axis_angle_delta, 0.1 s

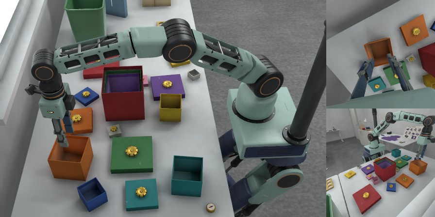R 662 123 972, 0 -1 -100, -16 -99 1, 48. Base. Camera 390 899 1857, -3 -70 -71, -100 5 0

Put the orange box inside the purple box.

position: 0.2 0.2 -0.5; rotation: 0.54 -0.79 0.28 0.4
base: 0.0 0.0 0.0
